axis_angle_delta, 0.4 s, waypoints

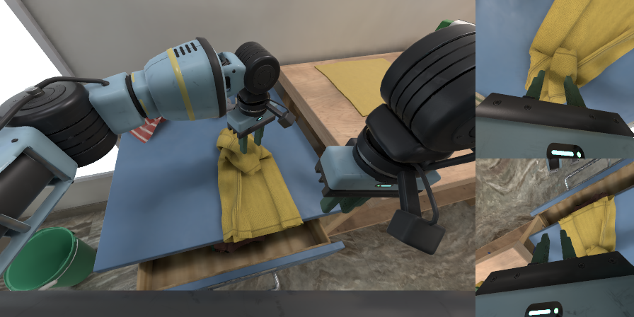R 335 -163 281, 0 0 -100, 1 100 0, 22. L 547 -35 196, 0 -1 -100, -60 80 -1, 39. Base. Head 0 52. Camera 207 0 568, 62 0 -79, 0 -100 0

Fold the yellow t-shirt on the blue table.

right position: 0.0 0.0 0.0
left position: -1.1 -0.8 -4.4; rotation: 0.11 0.11 0.99 5.2
base: 0.0 0.0 0.0
